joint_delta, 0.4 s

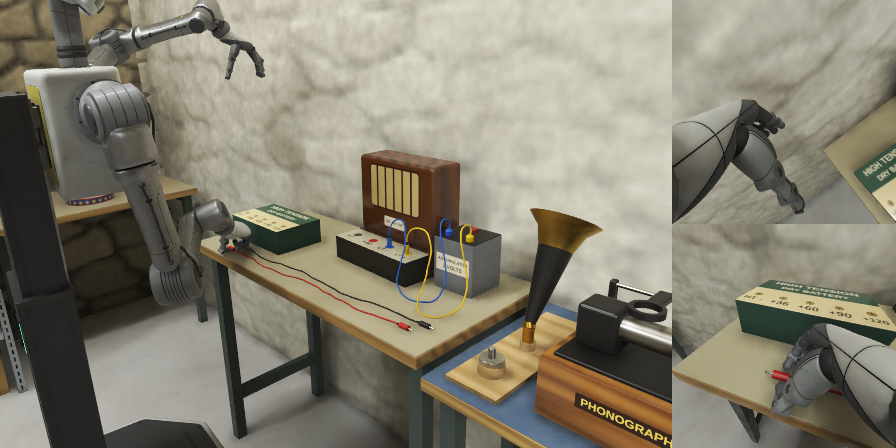R joints 8 6 -60 102 -11 -58 72, 438 143 4, -5 50 -86, 99 11 1, 12, tips 17 31 122, 18 71 123, 7 47 80, -11 43 72. L joints 90 86 -65 112 84 -76 50, 644 361 528, 0 0 -100, -100 0 0, 104, tips 9 10 133, 25 -112 135, 7 -113 135, -11 -113 131. Torso joints 810. Base. Camera -184 -1406 610, 52 79 -31, 82 -56 -5

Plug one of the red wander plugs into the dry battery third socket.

R498497502495500499503492t501506500i501493501m500500500r500500500 L500500500499500500499500 B500500500
